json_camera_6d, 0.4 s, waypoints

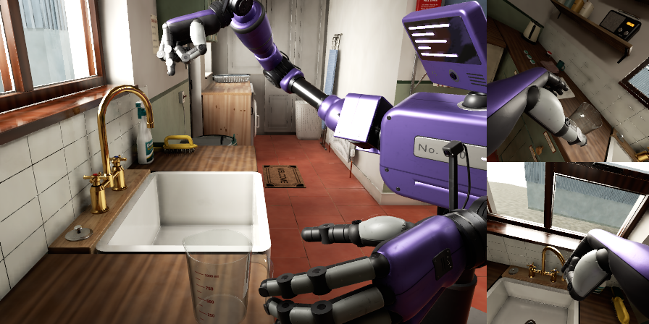R -234 -308 1191, -22 97 -12, -97 -21 9, 0, tips 37 77 140, 30 84 218, 10 76 130, -17 70 116, -39 68 104. L 88 159 577, -86 16 49, 44 -28 86, 160, tips 27 12 218, 37 -175 220, 7 -175 219, -22 -176 213, -48 -173 184. Camera 1383, 0 -95 -31
{"right": {"position": [-0.234, -0.308, 1.191], "rotation": [-0.067, -0.133, -0.989, -0.973, -0.210, 0.095], "gripper": 0.000, "thumb": [0.037, 0.077, 0.140], "index": [0.030, 0.084, 0.218], "middle": [0.010, 0.076, 0.130], "ring": [-0.017, 0.070, 0.116], "little": [-0.039, 0.068, 0.104]}, "left": {"position": [0.088, 0.159, 0.577], "rotation": [-0.269, -0.948, -0.170, 0.437, -0.277, 0.856], "gripper": 0.160, "thumb": [0.027, 0.012, 0.218], "index": [0.037, -0.175, 0.220], "middle": [0.007, -0.175, 0.219], "ring": [-0.022, -0.176, 0.213], "little": [-0.048, -0.173, 0.184]}}

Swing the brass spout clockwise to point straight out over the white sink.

{"right": {"position": [-0.339, -0.304, 1.191], "rotation": [0.245, 0.126, -0.961, -0.890, -0.364, -0.275], "gripper": 0.000, "thumb": [0.037, 0.077, 0.140], "index": [0.030, 0.084, 0.218], "middle": [0.010, 0.076, 0.130], "ring": [-0.017, 0.070, 0.116], "little": [-0.039, 0.068, 0.104]}, "left": {"position": [0.088, 0.159, 0.577], "rotation": [-0.263, -0.949, -0.175, 0.421, -0.276, 0.864], "gripper": 0.160, "thumb": [0.027, 0.012, 0.218], "index": [0.037, -0.175, 0.220], "middle": [0.007, -0.175, 0.219], "ring": [-0.022, -0.176, 0.213], "little": [-0.049, -0.175, 0.183]}}
